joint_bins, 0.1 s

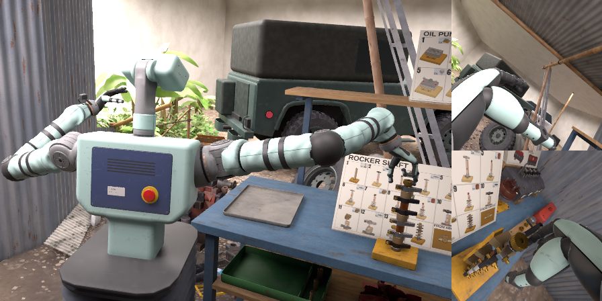R joints 95 136 -92 84 -136 95 -144, 193 -777 268, 0 0 -100, -9 -100 0, 35, tips 13 8 105, 12 74 105, 6 37 62. L joints 24 65 12 119 108 -19 63, 482 252 430, 22 -97 15, -89 -26 -37, 81, tips 13 10 103, 18 -89 104, 3 -89 105. Torso joints 240. Base. Camera -983 -385 633, 96 13 -26, 15 -99 5

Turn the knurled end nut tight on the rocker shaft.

127 129 129 132 127 130 131 102 128 128 128 128 128 128 128 128 128 128 128 128 128 128 128 128 255 128 128 128 128 128 128 128 128 128 128 128 128 128
